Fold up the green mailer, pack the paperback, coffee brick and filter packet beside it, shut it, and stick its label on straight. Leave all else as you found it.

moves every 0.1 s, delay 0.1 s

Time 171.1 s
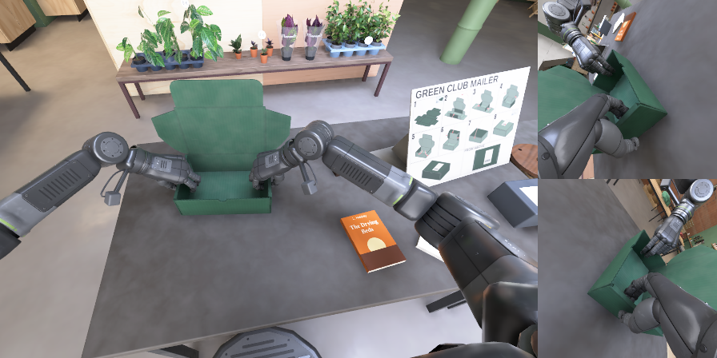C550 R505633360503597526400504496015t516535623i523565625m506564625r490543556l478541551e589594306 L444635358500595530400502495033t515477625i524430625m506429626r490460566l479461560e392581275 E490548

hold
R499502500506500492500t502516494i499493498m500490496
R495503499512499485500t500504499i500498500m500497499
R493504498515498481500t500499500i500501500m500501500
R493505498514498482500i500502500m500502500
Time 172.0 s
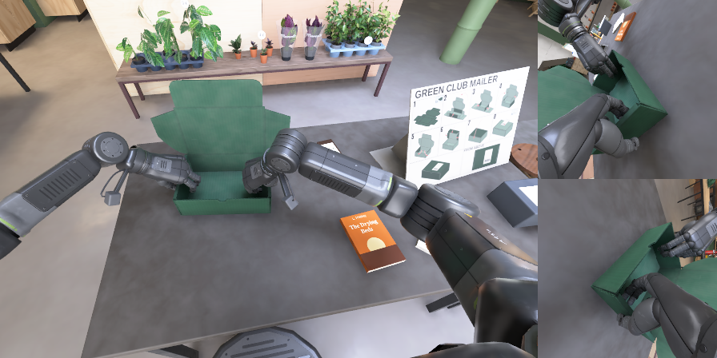C550 R503634360528584546406533497024t516528624i523568625m506567625r490543556l478541551e582593310 L444635358500595530400501495033t515477625i524430625m506429626r490460565l479461560e392581275 E490548

R500500500500500499500t499494500i501507501r500499503l501499503
Rr500498506l501498505 Lr500501505
Rt500499500r500498505
Ri500502500r500499506l501499505
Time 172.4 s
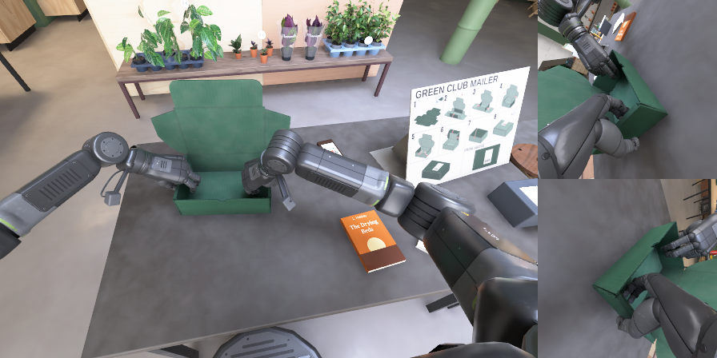C550 R503635360530583547407536497036t515523624i524576626m506571626r490542560l478540555e581593311 L444635358500595530400502495033t515477625i524430625m506429626r490460565l479461560e392581275 E490548

Rt500504501i500499500 Lr500500505
Ri500499500r500500502l500500502
Rt500504500i500499500
Rt500505500
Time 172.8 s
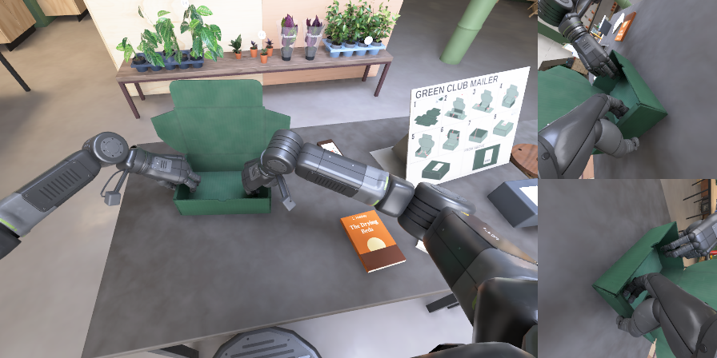C550 R503635360530583547407536497035t515524624i524577626m506571626r490540566l479539560e581593311 L444635358500595530400501495033t515477625i524430625m506429626r490461566l479461560e392581275 E490548

Rt500502500i500498500m500499500
Rt501511497i499493499m500494498r500500498l501500498
Rt502519494i499488498m500489496r500500497l501500497
Rt502524491i499487497m500487495 Lr500499505
Rt501518494i499492498m500491497r500500497l501500497
